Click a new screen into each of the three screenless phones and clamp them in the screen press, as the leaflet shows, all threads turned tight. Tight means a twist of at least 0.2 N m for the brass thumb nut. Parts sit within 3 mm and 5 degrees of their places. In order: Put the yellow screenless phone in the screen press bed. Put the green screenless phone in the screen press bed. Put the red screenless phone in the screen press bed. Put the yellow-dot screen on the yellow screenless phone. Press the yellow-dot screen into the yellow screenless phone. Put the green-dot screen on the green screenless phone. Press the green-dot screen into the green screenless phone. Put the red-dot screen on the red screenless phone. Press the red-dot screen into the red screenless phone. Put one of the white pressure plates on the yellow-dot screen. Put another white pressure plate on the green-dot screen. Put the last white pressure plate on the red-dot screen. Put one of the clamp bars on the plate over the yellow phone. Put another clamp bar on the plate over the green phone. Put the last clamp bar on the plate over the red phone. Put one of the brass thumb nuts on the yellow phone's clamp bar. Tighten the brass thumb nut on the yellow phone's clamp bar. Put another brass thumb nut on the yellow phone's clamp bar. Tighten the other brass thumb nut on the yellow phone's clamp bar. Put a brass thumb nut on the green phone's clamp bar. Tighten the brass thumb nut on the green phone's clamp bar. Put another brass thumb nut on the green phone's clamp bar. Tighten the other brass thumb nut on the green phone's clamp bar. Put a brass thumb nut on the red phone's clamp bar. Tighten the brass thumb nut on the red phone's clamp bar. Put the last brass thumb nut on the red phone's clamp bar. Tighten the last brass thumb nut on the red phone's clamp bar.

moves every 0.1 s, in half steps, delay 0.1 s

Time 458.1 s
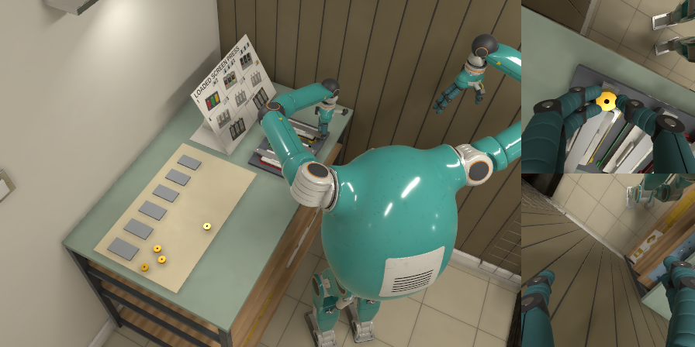C553 R668779538500600500403500477126t500425646i512574647m488574647e726746499 L563853576500600501472501404014t500517645i512485646m488486646e510781524

L498502499500574500500
L500502500500542500500
L500502500500516500500
hold
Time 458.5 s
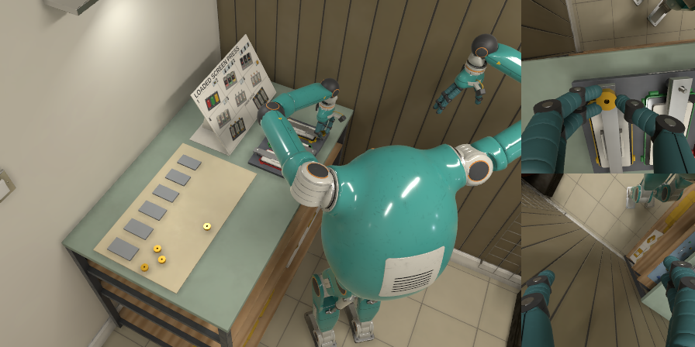C553 R668779538500600500403500477126t500425646i512574647m488574647e726746499 L563853576500600501440501420014t500517645i512485646m488486646e510781524

hold
Lt500488495i500509497m500508497
L499502497500496500500t500496499i500503499m500503499
L499502497500488500500t500501500i500499500m500499500
L501502498498460499500t500502500i500498500m500498500
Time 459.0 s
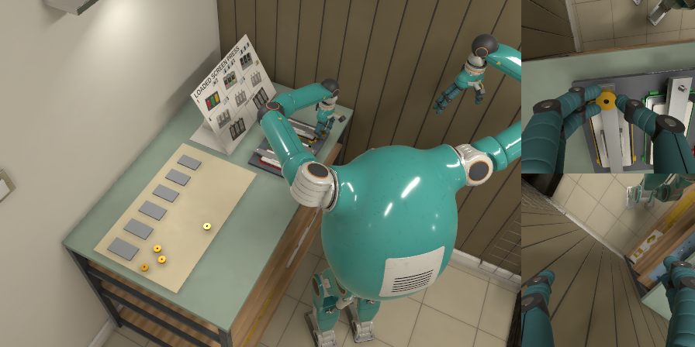C553 R668779538500600500403500477126t500425646i512574647m488574647e726746499 L563853575500600501442501418017t500517645i512483647m488484646e510781524

L501502498498432499500t500504500i500497500m500498500
L500502500500408500500t500504500i500497500m500497500
L500500500500392500500i500497500
L503498499500386500500
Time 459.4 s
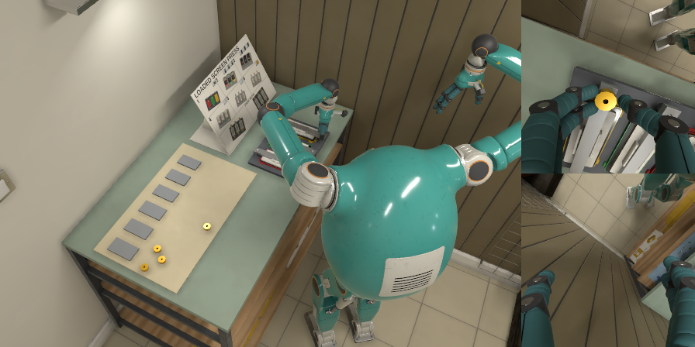C553 R667779538500600500403500477126t500425646i512574647m488574647e726746499 L563854575500600501503501400024t500521645i512480647m488480646e510782524

L504498501500384500500m500499500
L503500503500386500500
L501500503500386500500t500501500m500499500
L501500503500384500500m500499500
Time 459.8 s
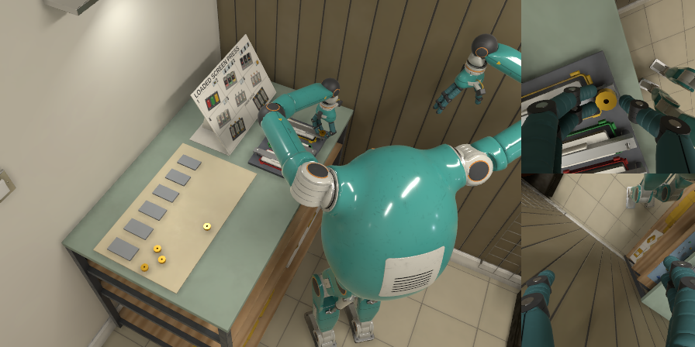C553 R668779538500600500403500477126t500425646i512574647m488574647e726746499 L564854575500600500578500438026t500522645i512479647m488480646e511783524

L501500503502386501500m500499500
L501500503502386501500m500499500
L502500501500386500500
L499500502501384498500
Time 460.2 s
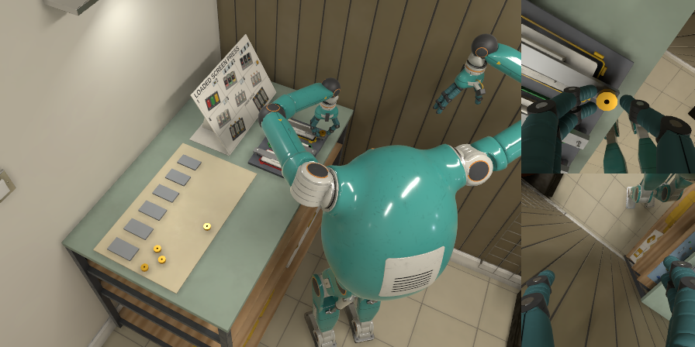C553 R668779538500600500403500477126t500425646i512574647m488574647e726746499 L564853576500600501598500519027t500523645i512479647m488479646e511783524

L499500502501386498500
L497500501500386500500
L497500501500384500500
L499500502500384500500
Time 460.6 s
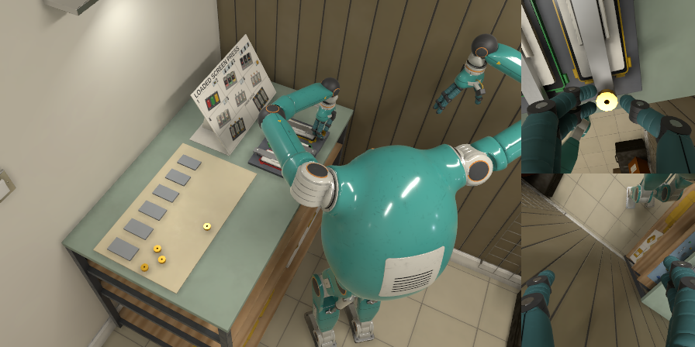C553 R667779538500600500403500477126t500425646i512574647m488574647e726746499 L564853576500600501550499587027t500523645i512479647m488478646e511785524

L497500501500384500500
L498500499500384500500
L498500499500386500500
L498500499501388498500
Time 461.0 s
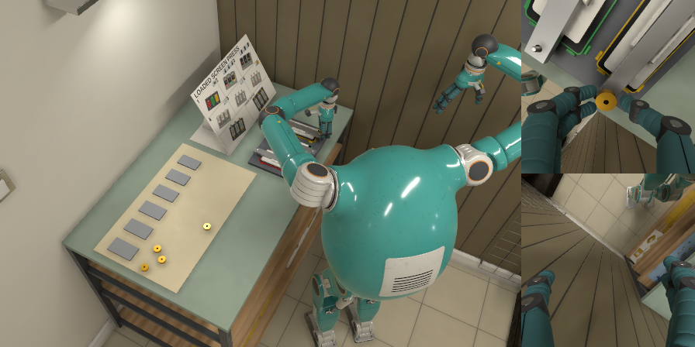C553 R667779538500600500403500477126t500425646i512574647m488574647e726746499 L563853576499600501466499594027t500523645i512479647m488478646e511786524

L498500499501386498500
L499500497500384500500
L499500497500384500500
L499500497500386500500
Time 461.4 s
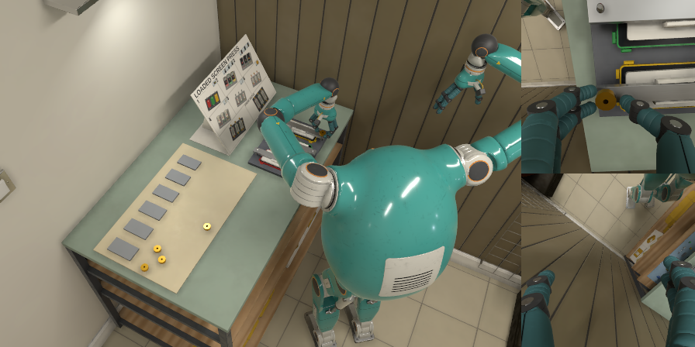C553 R667779538500600500403500477126t500425646i512574647m488574647e726746499 L563853576500600501406499535027t500523645i512479647m488478646e510788523

L498500499500388500500
L501500498501404498500
L501500498501424498500
L500500500500456500500
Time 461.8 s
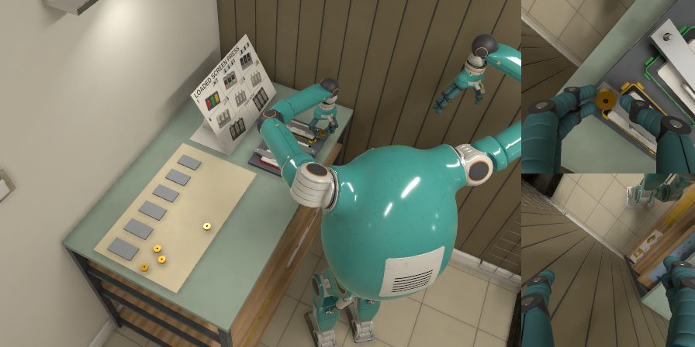C553 R667779538500600500403500477126t500425646i512574647m488574647e726746499 L563853576500600501406500465027t500523645i512479647m488478646e510789523

hold
L500500500500498500500
hold
hold
L500500500500506500500t500496500i500504500m500504500
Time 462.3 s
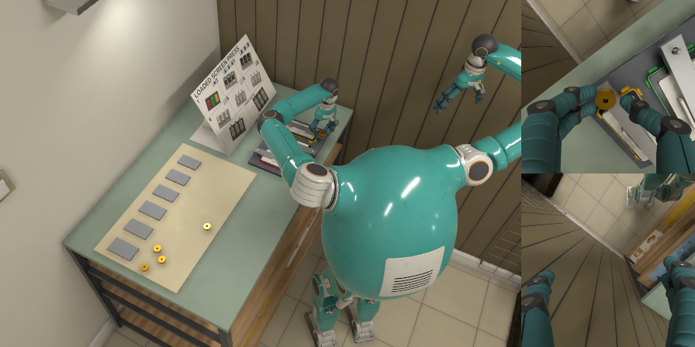C553 R667779538500600500403500477126t500425646i512574647m488574647e726746499 L563853576500600501409500458027t500523645i512479647m488478646e510789523

L500500500500516500500t500495500i500505500m500505500
L500500500500542500500i500505500
L499500502500568500500t500495500i500500499m500505500
L499502502499592502500t500495500i500499500m500500501
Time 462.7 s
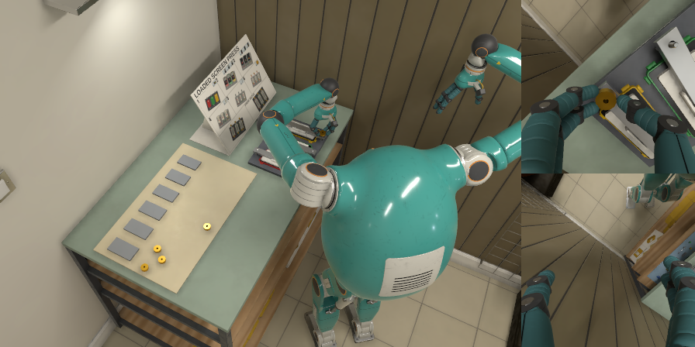C553 R668779538500600500403500477126t500425646i512574647m488574647e726746499 L563853576500600501402500480019t500518645i512482647m488482647e510789523

L499502502499606502500t500501500i500501500m500501500
L502500501498614499500t500493497i500510497m500507497
L500502500500614500500t500484493i500515495m500514494
L500500500500614500500t500478489i500518493m500518492
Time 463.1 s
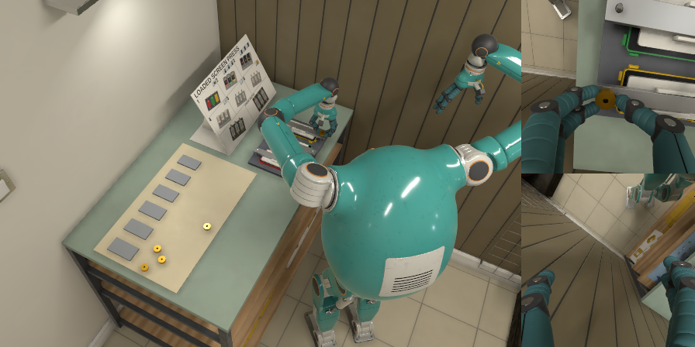C553 R668779538500600500403500477126t500425646i512574647m488574647e726746499 L563853576500600501417500556016t500516645i512483646m488484646e510787523

L500500500499616502500
L500500500499616502500t500479489m500518493
L501500498500614500500
L501500498500614500500t500479490
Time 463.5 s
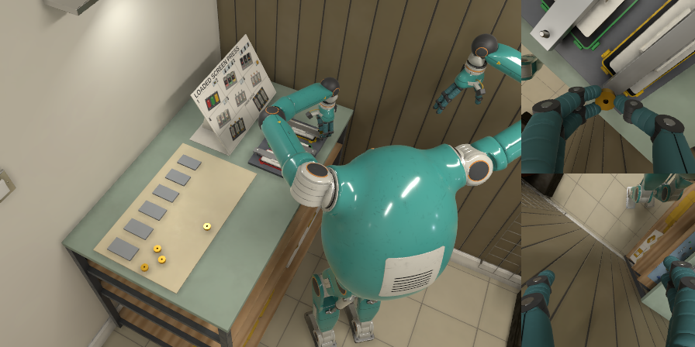C553 R668779538500600500403500477126t500425646i512574647m488574647e726746499 L563854577500600500489500599014t500515645i512484646m488485646e511785524

L501500498500614500500
L501500498500614500500
L499500497500616500500
L499500497502614501500
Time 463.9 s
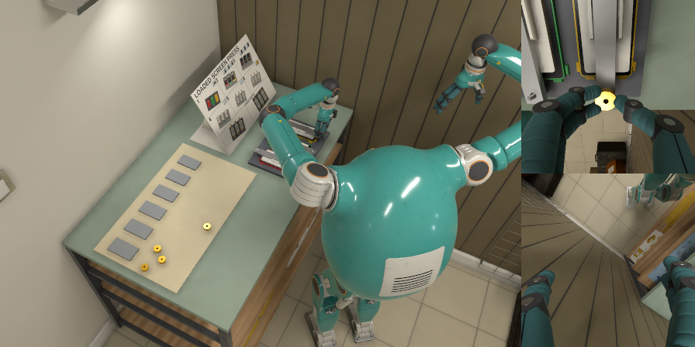C553 R668779538500600500403500477126t500425646i512574647m488574647e726746499 L564854576500600500568500574014t500515645i512484646m488485646e511784524

L499500497502616501500
L499500497500616500500
L499500497500614500500
L499500497500614500500
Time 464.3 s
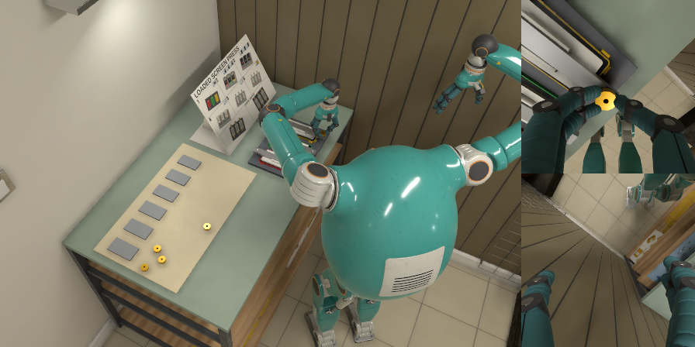C553 R668779538500600500403500477126t500425646i512574647m488574647e726746499 L564854576500600501600500496014t500515645i512484646m488485646e511783524

L496500499500616500500
L496500499500614500500
L496500499499614502500
L498500499499614502500
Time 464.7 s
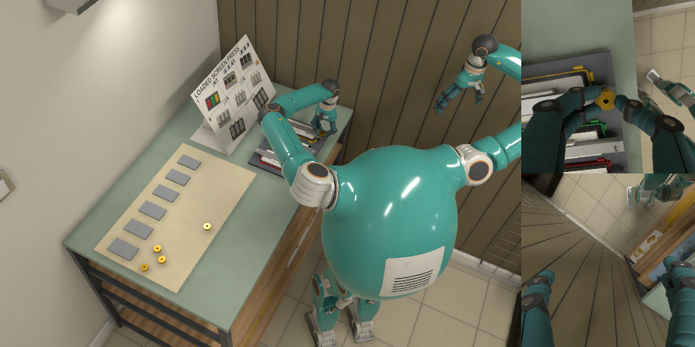C553 R668779538500600500403500477126t500425646i512574647m488574647e726746499 L564854575500600501562501422014t500515645i512484646m488485646e511782524

L498500499500614500500
L496500499500614500500
L498500499500612500500
L497500501500598500500
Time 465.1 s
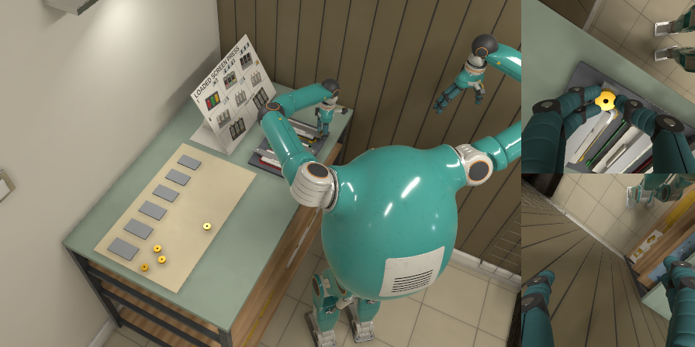C553 R667779538500600500403500477126t500425646i512574647m488574647e726746499 L563854575500600501481501402014t500515645i512484646m488485646e510781524

L498500499498576499500
L500500500500544500500t500484493i500512496m500513495
Lt500486494i500511497m500512496
L501500498500502500500
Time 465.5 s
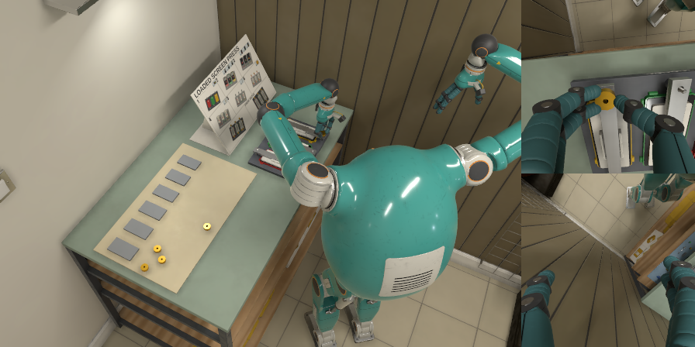C553 R667779538500600500403500477126t500425646i512574647m488574647e726746499 L563854575500600501439501420014t500515645i512484646m488485646e510781524

Li500512496
L500500500m500513495
hold
Lt500492497i500506498m500507498
L500500500500496500500t500499500i500501500m500500501
L501500498500476500500t500501500i500498500m500498500
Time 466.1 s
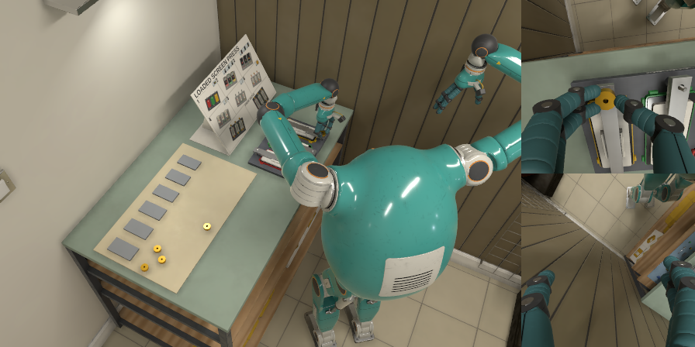C553 R668779538500600500403500477126t500425646i512574647m488574647e726746499 L563854575500600501440501420016t500516645i512483647m488484647e510781524

L501500498500446500500t500502500i500497500m500497500
L502502501498420499500t500504499i500496499m500497499
L502502501500400500500i500496500m500497500
L502500501500390500500t500503500m500498500
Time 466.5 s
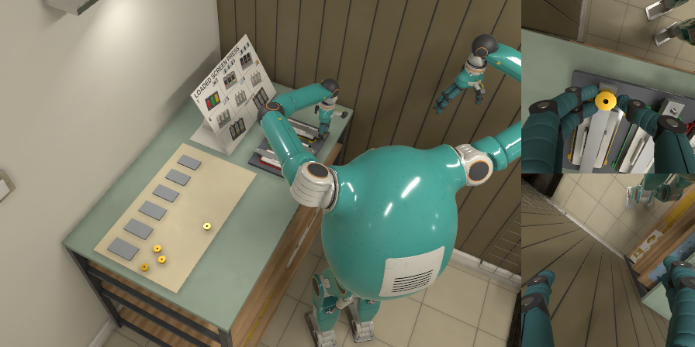C553 R668779538500600500403500477126t500425646i512574647m488574647e726746499 L563854575500600501492501400023t500520645i512479646m488480647e510782524

L502498501500386500500m500498500
L502498501500384500500t500502501
L502500501500386500500
L501500503500384500500
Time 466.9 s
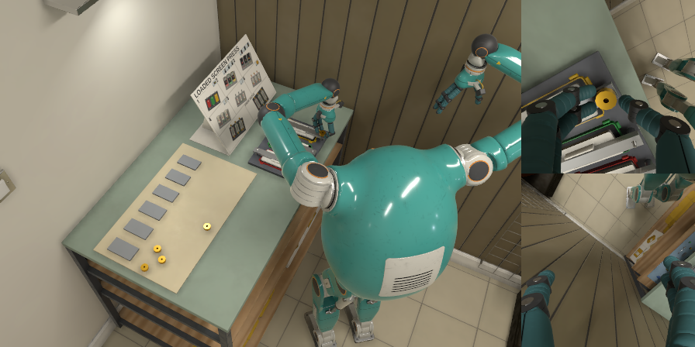C553 R668779538500600500403500477126t500425646i512574647m488574647e726746499 L564854575500600500570500429027t500522645i512478647m488478647e511782524

L501500503500384500500t500501500
L501500503502384501500
L501500503502386501500
L501500503501386498500
